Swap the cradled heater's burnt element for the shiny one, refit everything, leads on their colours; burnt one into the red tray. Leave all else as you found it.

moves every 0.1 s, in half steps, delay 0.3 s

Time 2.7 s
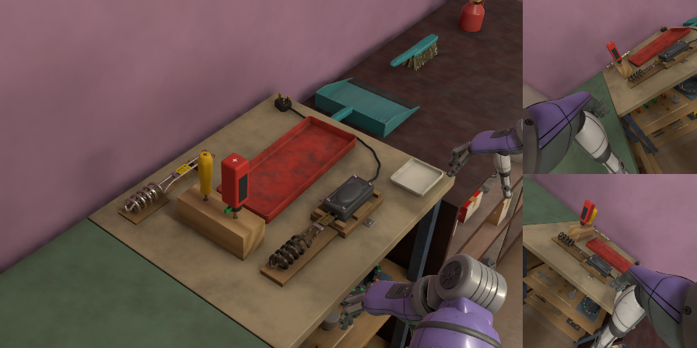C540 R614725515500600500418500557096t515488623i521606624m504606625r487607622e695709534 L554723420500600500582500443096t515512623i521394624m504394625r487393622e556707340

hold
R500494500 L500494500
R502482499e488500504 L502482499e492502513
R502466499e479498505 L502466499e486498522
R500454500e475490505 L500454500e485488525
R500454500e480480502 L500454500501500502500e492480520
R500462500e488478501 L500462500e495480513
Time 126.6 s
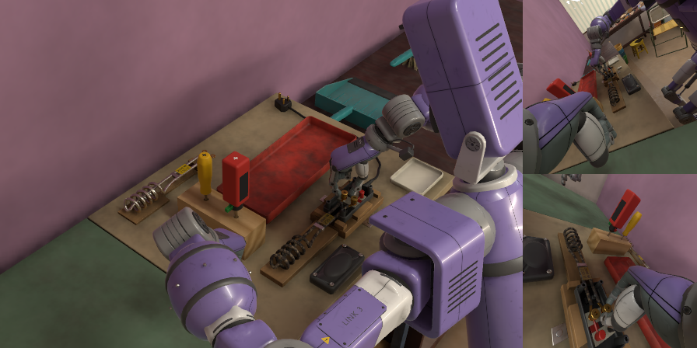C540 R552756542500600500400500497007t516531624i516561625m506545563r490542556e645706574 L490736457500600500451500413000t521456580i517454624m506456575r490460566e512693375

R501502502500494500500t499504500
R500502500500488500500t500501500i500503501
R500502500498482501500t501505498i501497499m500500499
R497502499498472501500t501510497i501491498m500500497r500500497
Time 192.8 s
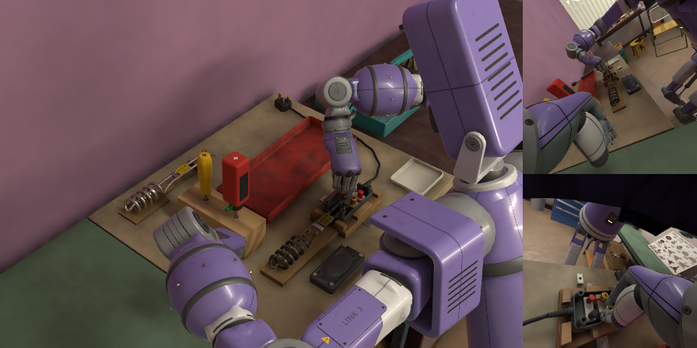C540 R552756542500600499525499403000t517536624i516559624m506544566r490541558e616708571 L490736457500600500451500413000t521456580i517454624m506456575r490460566e512693375

R497500499503504501500t498509497i501492498
R497500499503518501500t499503499i500498499
R497500499501536502500t500499500i500501500m500499501r500499501
R498500501500562500500t500499500i500501500e555496513
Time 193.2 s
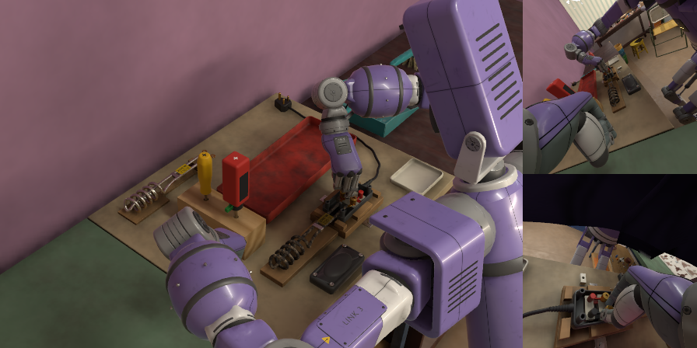C540 R552756542500600499529499404000t518536624i516558624m507545563r490542556e613708570 L490736457500600500451500413000t521456580i517454624m506456575r490460566e512693375

R498500501502582499500t500498500i500502500
R499500503502592499500
R501500502500594500500
R501500502501590502500e578486504
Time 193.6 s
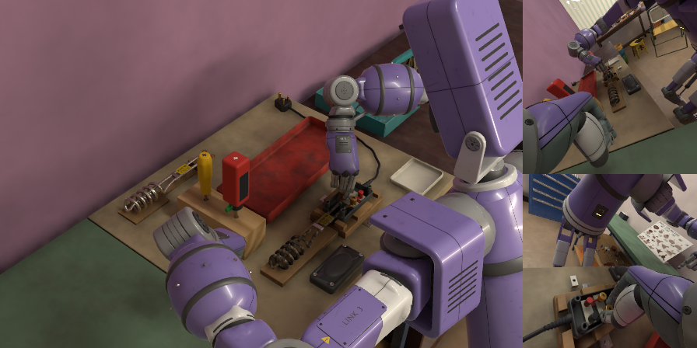C540 R552756542501600500496500400003t518534624i516561625m507544564r490542557e620708572 L490736457500600500451500413000t521456580i517454624m506456575r490460566e512693375

R501502502501592502500i500499499
R501500502500592500500
R501500502500592500500i500498499
R502500499501590502500
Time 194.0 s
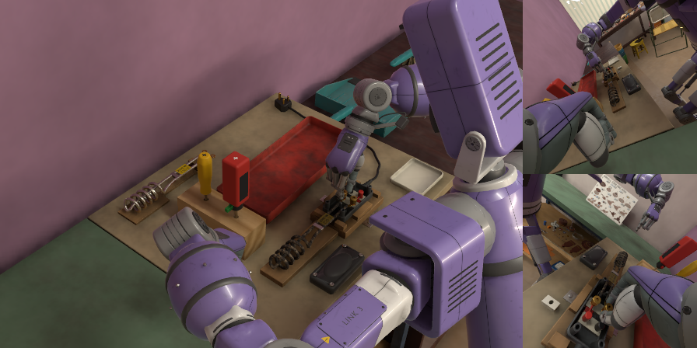C540 R552756542501600500434501425005t518533624i516563625m507544564r490541557e636707574 L490736457500600500451500413000t521456580i517454624m506456575r490460566e512693375

R502500499501582502500
R500498500498554501500i500497500e500498500
hold
hold
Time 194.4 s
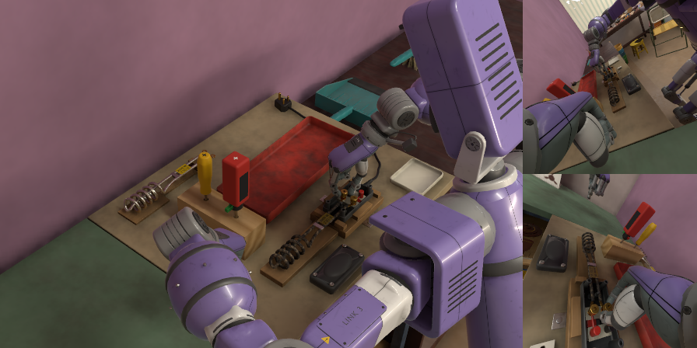C540 R552756542501600500402501482005t518533624i516563624m507544564r490541557e645704574 L490736457500600500451500413000t521456580i517454624m506456575r490460566e512693375

hold
R500500500500498500500t497501500i499501500m500500510r500499509
R500500500500496500500t497503500i499502500
R500500500500492500500
R500500500500486500500t499499500
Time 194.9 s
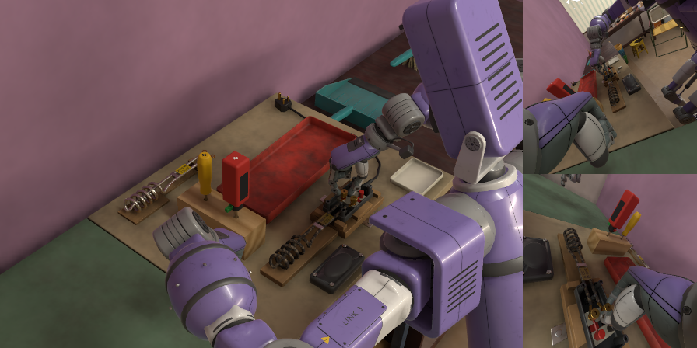C540 R552756542500600499400500497005t518533624i516562625m507544564r490541557e645704574 L490736457500600500451500413000t521456580i517454624m506456575r490460566e512693375

R500500500500476500500t500504499i501494499
R500500500500462500500t501510496i502488497m500500497r500500497
R498500501500442500500t501514495i502485496
R498500501500424500500m500500497
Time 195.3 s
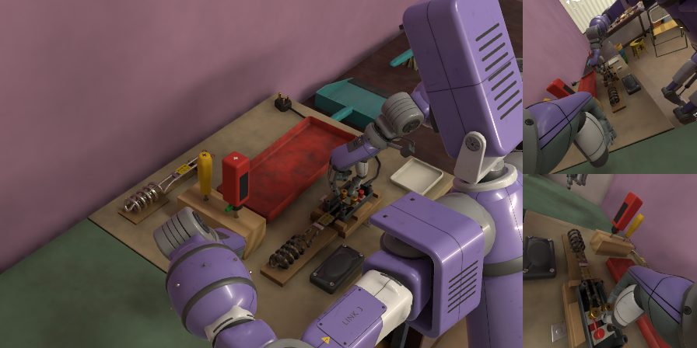C540 R552756542500600500400500491005t515534624i515564625m507544574r490540566e646704574 L490736457500600500451500413000t521456580i517454624m506456575r490460566e512693375

R498500501499410503500m500500497r500500497
R499500498499400503500m500500497
R501500497500394500500m500500497r500500497e422512500
R501500497500392500500t498512496i502487495m500500497r500500497
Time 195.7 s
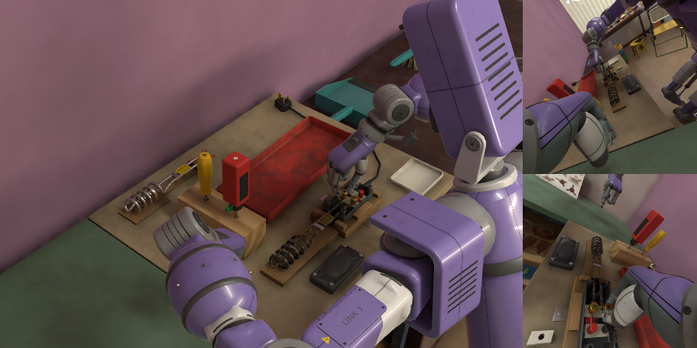C540 R552756542501600500412501452001t516536623i515561625m507544571r490540563e643704574 L490736457500600500451500413000t521456580i517454624m506456575r490460566e512693375

R499498498499390503500
R497500499501392502500t497512496m500500497r500501497e401498483
R496500501500416500500
R494500499500458500500t498510496m500500497
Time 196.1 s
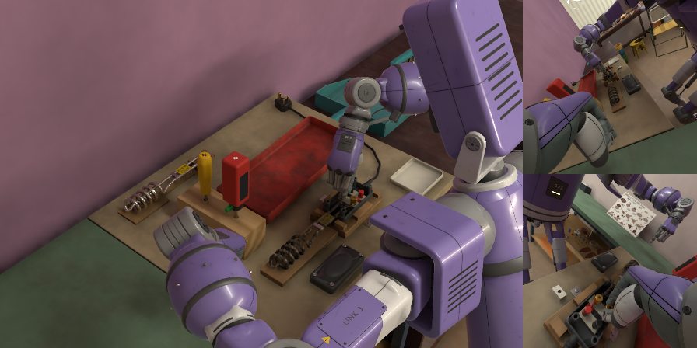C540 R553756542500600500470500404000t518537623i516560625m507544567r490541560e629707574 L490736457500600500451500413000t521456580i517454624m506456575r490460566e512693375

Rm500501498r500501499
R497500499503498501500
hold
hold
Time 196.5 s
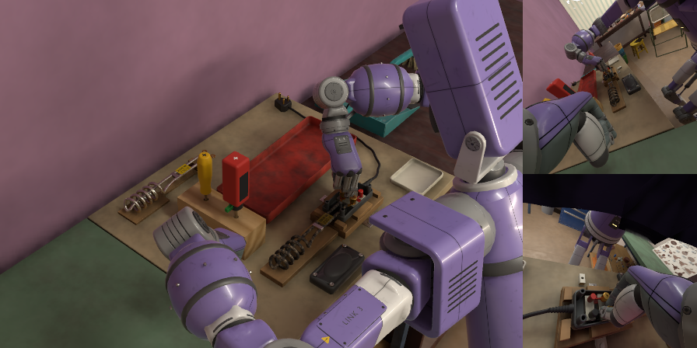C540 R552756542500600498528498404000t522540623i516558623m507544564r490541557e614707570 L490736457500600500451500413000t521456580i517454624m506456575r490460566e512693375

R500500500500500500500
hold
hold
R497500499
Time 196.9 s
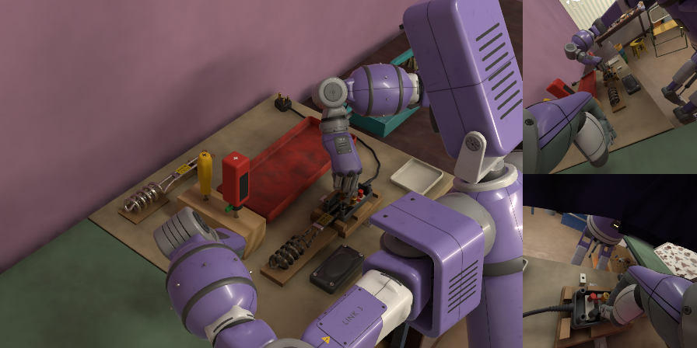C540 R552756542500600499529499404000t523542622i516558623m507545563r490542556e613707570 L490736457500600500451500413000t521456580i517454624m506456575r490460566e512693375

Rt494505499i501492498r500501500
Rt494499501i500498500m500499503r500499503
Rt493491502i499504501m499500506r500498508
Rt494487502i499508501m499499511r500499507
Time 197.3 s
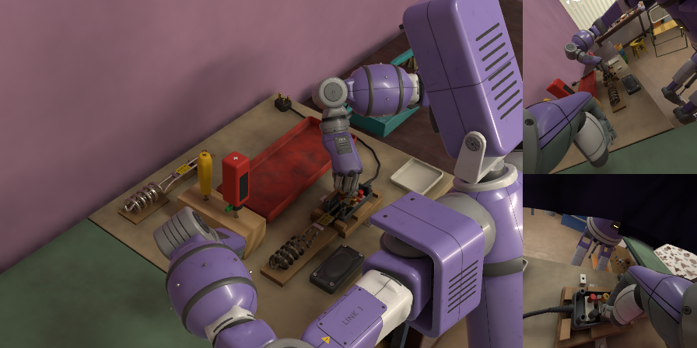C540 R553756542501600498529498404000t522543621i516557623m507545563r490542556e613707570 L490736457500600500451500413000t521456580i517454624m506456575r490460566e512693375

Rt493487502i499508502r500499506
Rt495490501i499508502r500500504
Rt498497500
Rr500500501
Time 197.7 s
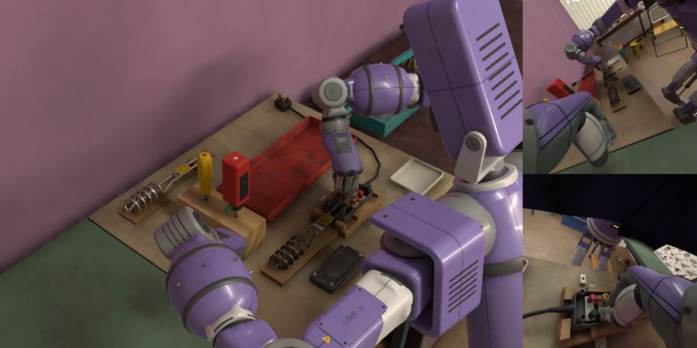C540 R553755542500600498529498404001t519535623i516559624m506544569r490541562e613707570 L490736457500600500451500413000t521456580i517454624m506456575r490460566e512693375

R501500502502506499500t501502500
R500500500503520501500
R500500500503540501500
R501500502500566500500i500499500
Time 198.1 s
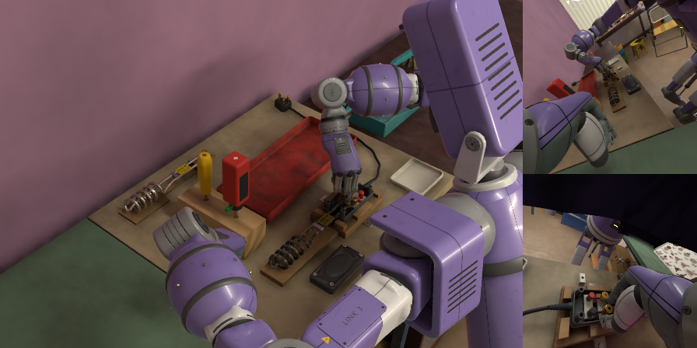C540 R552756542500600499529498404012t514528624i515566626m506544574r490541566e613707570 L490736457500600500451500413000t521456580i517454624m506456575r490460566e512693375

R501500502500584500500i500498500e575498514
R501500502500590500500
R500500500500590500500
R500500500500590500500e573484503
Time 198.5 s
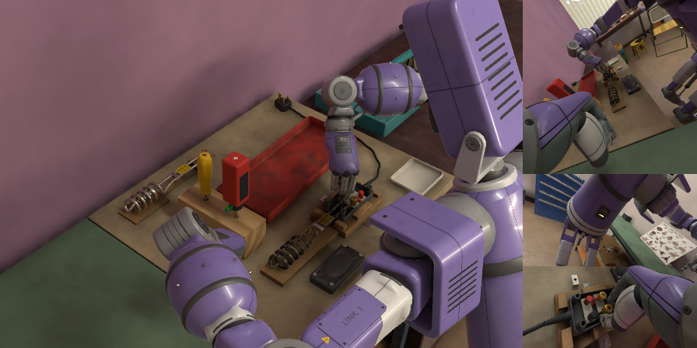C540 R552756542500600500499500400011t515529624i515567626m506544574r490541566e621708572 L490736457500600500451500413000t521456580i517454624m506456575r490460566e512693375

R501500502500590500500
R503500501498588501500
R503502498498586501500
R505504497499586498500t506498501e522502497
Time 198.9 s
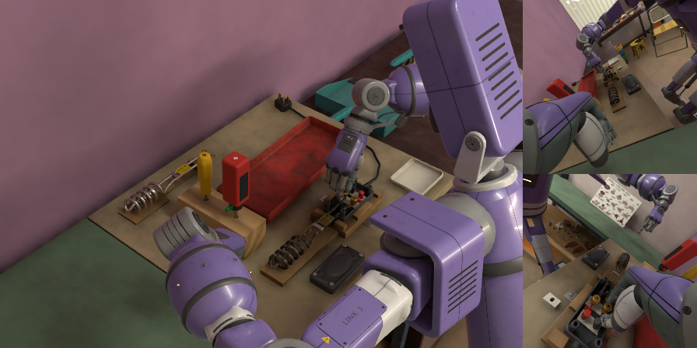C540 R552756542501600501437501422010t514529624i515565626m506544574r490541566e637706574 L490736457500600500451500413000t521456580i517454624m506456575r490460566e512693375

R503502498500580500500t505496501
R501500502500550500500t503496501
Rt500498500
Rt499500500
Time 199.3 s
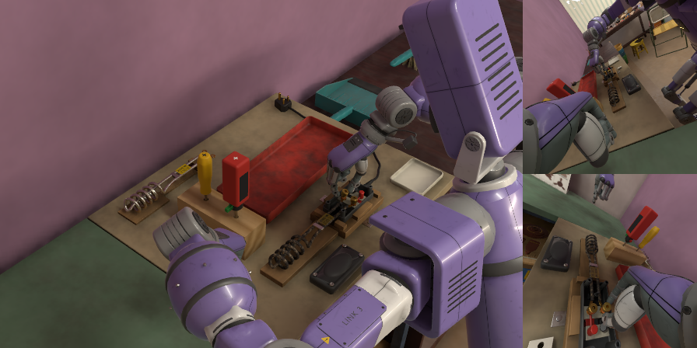C540 R552756542501600500403500475007t514532624i515565626m506544574r490541566e645703574 L490736457500600500451500413000t521456580i517454624m506456575r490460566e512693375

Rt498501500
Rt498504500i500495500
R498502501500498500500t499505500i500494500
R498502501500496500500t500505500i501493500
R500502500500492500500t500505500i500497500
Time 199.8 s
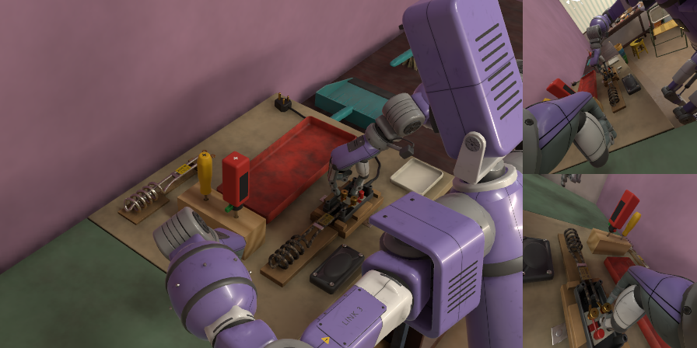C540 R552756542500600499400500497011t516528624i515565626m506544574r490541566e646704574 L490736457500600500451500413000t521456580i517454624m506456575r490460566e512693375

R502502499500486500500t500501500i500497499
R502502499500474500500t500506498i501491497m500500499r500500499
R500502500500460500500t501511496i502485495m500500497r500500497
R500500500500438500500t502515494i503481493
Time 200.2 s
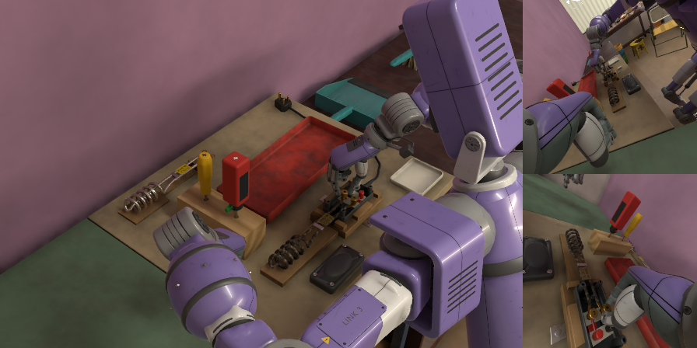C540 R552756542500600499400500494004t515533625i516560626m506544574r490541566e645704574 L490736457500600500451500413000t521456580i517454624m506456575r490460566e512693375

R500500500500418500500t502514495m500500497r500500497
R500500500500406500500m500500497r500500497
R502500499500396500500m500500497
R502500499500392500500m500500497r500500497
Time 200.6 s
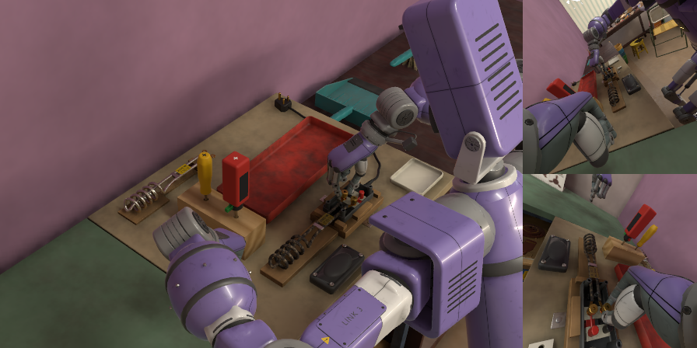C540 R552756542500600500407500464002t515535624i515560626m506544572r490541564e645704574 L490736457500600500451500413000t521456580i517454624m506456575r490460566e512693375

R502500499498390501500e411510494
R500500500498390501500m500500497r500501497
R500500500501394502500
R503500501501424502500e434494485
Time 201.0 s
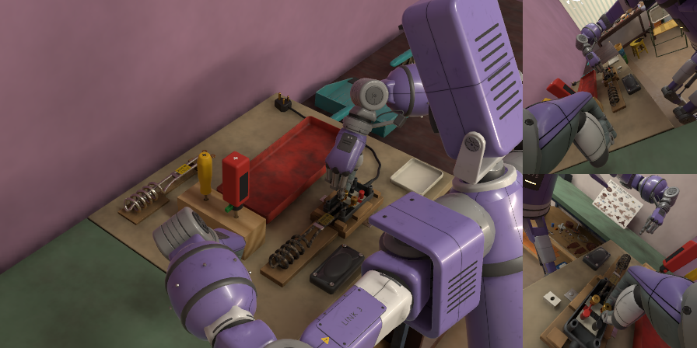C540 R552756542501600500455500411002t514535624i515559626m506544569r490541560e632708574 L490736457500600500451500413000t521456580i517454624m506456575r490460566e512693375

R503500501502466499500m500500497r500501498
R501498502
R501498502
R501496502
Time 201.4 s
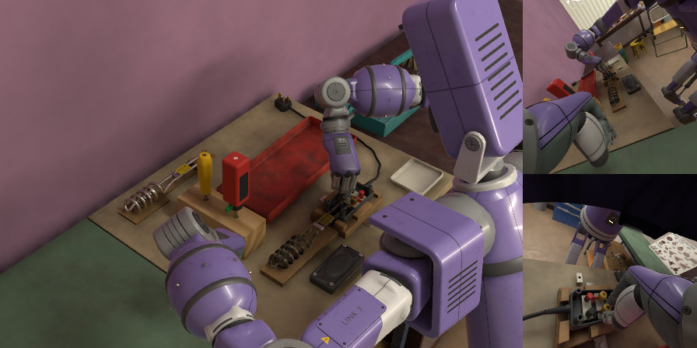C540 R552756542500600499526499403002t514535624i516559626m506544566r490542558e614708570 L490736457500600500451500413000t521456580i517454624m506456575r490460566e512693375

R501494502
hold
R501498502
hold
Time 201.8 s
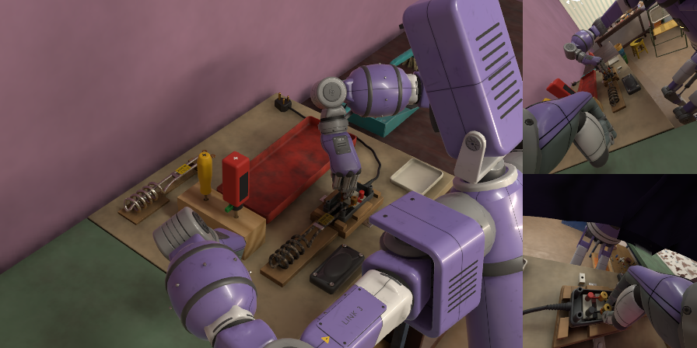C540 R552755542501600499529499404002t514535624i516559626m506544564r490542556e613707570 L490736457500600500451500413000t521456580i517454624m506456575r490460566e512693375

hold
R500502500
R500504500t504514496i503483494m500501499r499501500
R501506502
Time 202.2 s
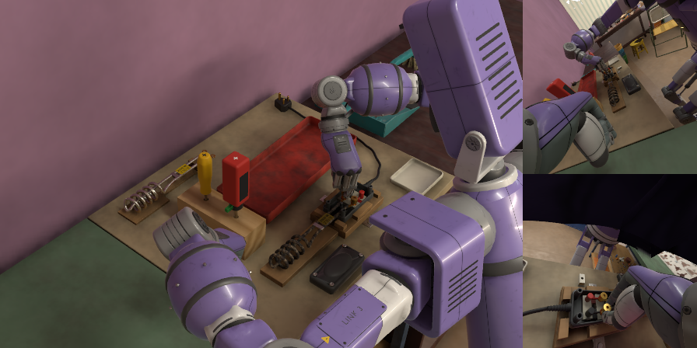C540 R552755542501600500529500404002t514535624i516559626m506544564r490542556e613707570 L490736457500600500451500413000t521456580i517454624m506456575r490460566e512693375

R501506502
hold
hold
R500500500
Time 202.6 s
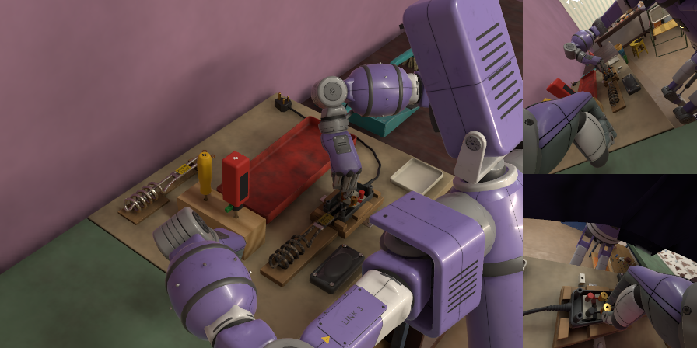C540 R552755542500600500529500404002t515534624i516559626m506545563r489543556e613707570 L490736457500600500451500413000t521456580i517454624m506456575r490460566e512693375

hold
hold
hold
R500500500
hold
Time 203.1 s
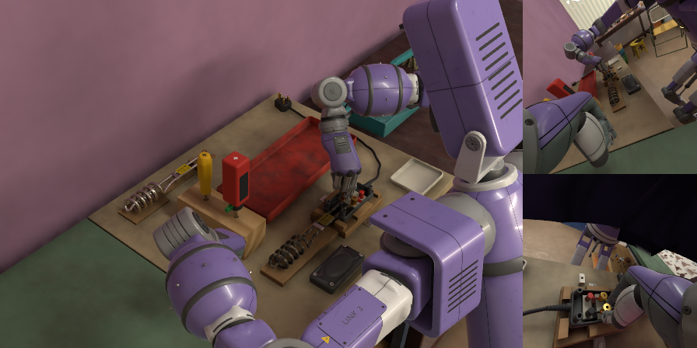C540 R552755542500600500528500404003t515534624i516559626m506545563r489543556e613707570 L490736457500600500451500413000t521456580i517454624m506456575r490460566e512693375

hold
hold
R501504502500516500500t502510497i502488496
R502506503500534500500t500503499i500497499
R502504503500558500500t500499500i500501500
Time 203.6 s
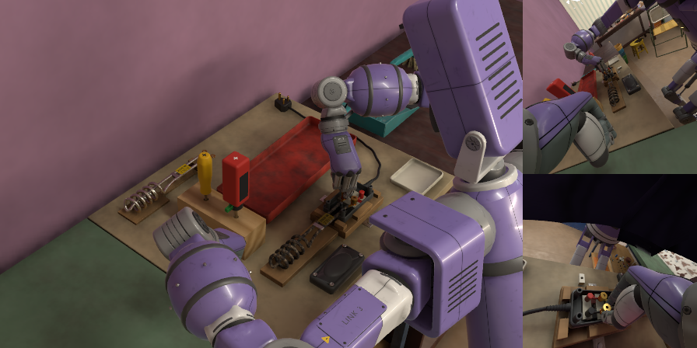C540 R552755542500600500528500404003t516534624i516558626m506545563r489543556e613707570 L490736457500600500451500413000t521456580i517454624m506456575r490460566e512693375

R502502503500580500500t500498500i500501500e573500515
R502500503500592500500t500498500i500501500
R501500502500594500500t501497500i500501500
R501498502500592500500t500496500i499504499m500500502r500499502e576488504
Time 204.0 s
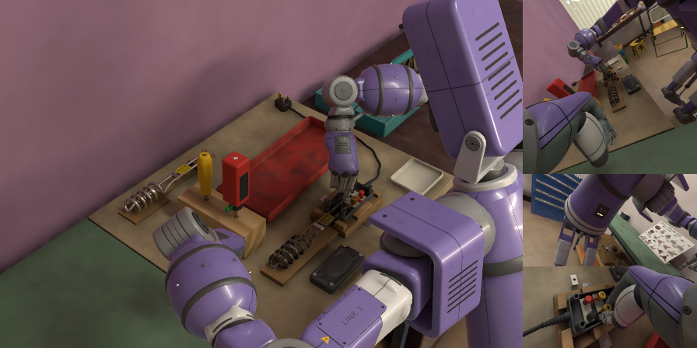C540 R552756542500600500497500400005t515533624i515561626m506545563r489543556e619709572 L490737457500600500451500413000t521456580i517454624m506456575r490460566e512693375

R501500502500590500500t500498500m500498504r500499505
R501500502498592501500m500498508
R502500499498592501500t501497501i500501500m500499504r501499505
R503500498500588500500i500499500m500500502r501499505
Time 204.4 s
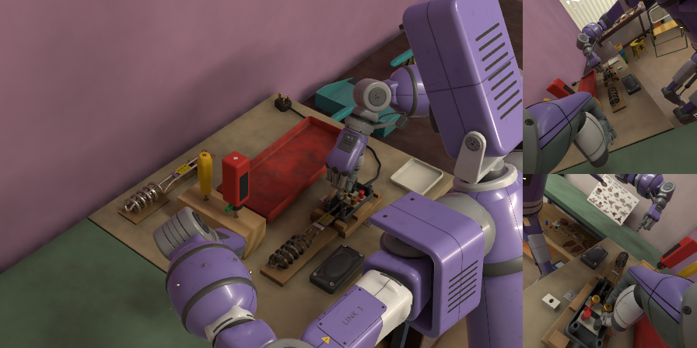C540 R552756543501600501435501424008t515531624i515564626m506545564r489543557e636707574 L490736457500600500451500413000t521456580i517454624m506456575r490460566e512693375

R502500499500582500500t501496501m500500502
R500500500498554501500m500500502r500499503e500494500
Rt500499500m500500502
R500500500500504500500t500501500m500500502
